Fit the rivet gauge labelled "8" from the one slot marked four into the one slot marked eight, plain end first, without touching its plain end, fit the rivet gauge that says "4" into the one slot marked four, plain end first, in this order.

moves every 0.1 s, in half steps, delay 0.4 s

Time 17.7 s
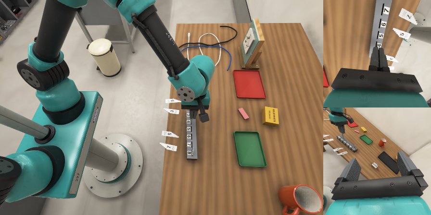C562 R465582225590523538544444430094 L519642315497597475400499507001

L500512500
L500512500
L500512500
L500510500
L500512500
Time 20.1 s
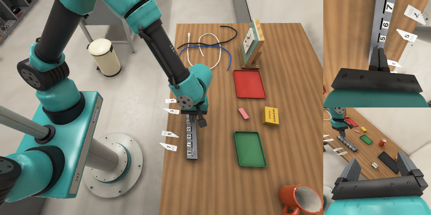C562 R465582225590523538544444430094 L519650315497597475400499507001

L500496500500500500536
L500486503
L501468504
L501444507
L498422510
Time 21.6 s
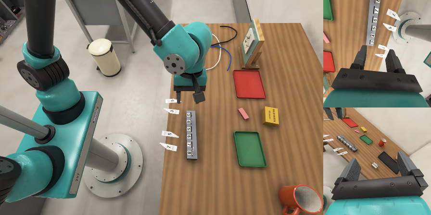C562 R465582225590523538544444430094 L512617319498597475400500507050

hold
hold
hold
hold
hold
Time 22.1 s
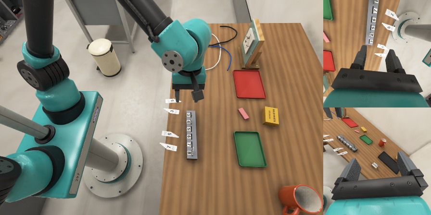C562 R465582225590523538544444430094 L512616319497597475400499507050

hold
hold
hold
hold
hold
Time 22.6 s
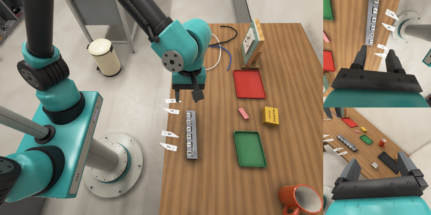C562 R465582225590523538544444430094 L512616319497597475400499507050

done
